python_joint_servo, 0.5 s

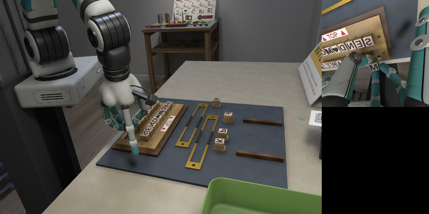R joints 44 13 123 8 55 129, 352 -245 74, -6 21 -98, -100 -4 5, 20, tips 0 -17 146, 110 -36 132, 10 14 146, -11 16 147, -109 -35 133. Torso joints 534. Base. Camera 523 -822 408, -12 89 -45, 99 8 -10
arm.servo_j([0.772, 0.231, 2.149, 0.134, 0.953, 2.243])
arm.gripper.move(0.020)
arm.move_thumb(0.000, -0.017, 0.146)
arm.move_index(0.110, -0.036, 0.132)
arm.move_middle(0.010, 0.014, 0.146)
arm.move_ring(-0.011, 0.016, 0.147)
arm.move_little(-0.109, -0.035, 0.133)
torso.move(0.534)
base.move(0.000, 0.000, 0.000)

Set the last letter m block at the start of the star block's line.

arm.servo_j([0.770, 0.281, 2.151, 0.136, 0.910, 2.240])
arm.gripper.move(0.018)
arm.move_thumb(0.000, -0.016, 0.146)
arm.move_ring(-0.011, 0.015, 0.146)
arm.move_little(-0.109, -0.035, 0.132)
